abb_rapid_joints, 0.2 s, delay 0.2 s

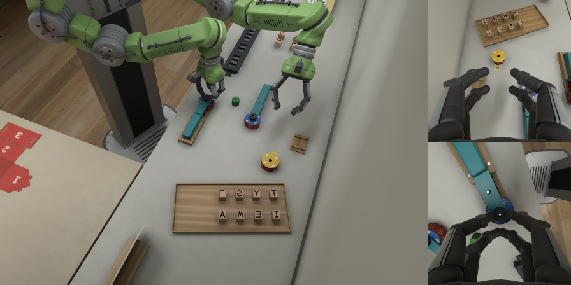R joints -42 -12 61 60 126 140 -11, 390 82 49, 0 0 -100, -100 1 0, 18, tips 16 -16 146, 18 18 146, -18 5 145, -18 -4 145. L joints 10 15 52 42 77 -117 62, 652 150 149, 26 -56 -78, -91 -42 0, 36, tips 18 26 147, 18 -26 146, -18 -26 147, -18 26 146. Torso joints 718. Base. Camera 961 -431 874, -41 38 -83, 68 73 0
T_ROB_R: MoveAbsJ [-42.3,-12.0,60.8,60.2,125.6,140.2,-11.3], vmax, fine, tool0;
T_ROB_R: g_MoveTo 18.3;
T_ROB_R: Set_thumb [16.2,-15.9,145.6];
T_ROB_R: Set_index [18.4,18.4,145.9];
T_ROB_R: Set_middle [-18.4,4.9,144.9];
T_ROB_R: Set_ring [-18.4,-4.3,145.1];
T_ROB_L: MoveAbsJ [10.5,14.5,51.8,41.8,76.7,-117.4,61.8], vmax, fine, tool0;
T_ROB_L: g_MoveTo 35.8;
T_ROB_L: Set_thumb [18.1,25.7,146.6];
T_ROB_L: Set_index [18.4,-26.0,146.4];
T_ROB_L: Set_middle [-18.4,-25.9,146.5];
T_ROB_L: Set_ring [-18.4,25.8,146.2];
Set_torso [717.7];
Set_base [0.0,0.0,0.0];

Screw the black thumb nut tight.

T_ROB_R: MoveAbsJ [-42.3,-11.9,60.8,60.2,125.5,140.5,-10.8], vmax, fine, tool0;
T_ROB_R: g_MoveTo 21.6;
T_ROB_R: Set_thumb [16.1,-18.2,145.4];
T_ROB_R: Set_index [18.4,20.4,145.9];
T_ROB_R: Set_middle [-18.4,6.9,145.0];
T_ROB_R: Set_ring [-18.4,-5.3,145.1];
T_ROB_L: g_MoveTo 36.0;
T_ROB_L: Set_thumb [18.1,25.5,146.5];
T_ROB_L: Set_index [18.4,-26.3,147.1];
T_ROB_L: Set_middle [-18.4,-26.2,146.6];
T_ROB_L: Set_ring [-18.4,26.1,146.3];
Set_base [-0.1,0.2,0.0];
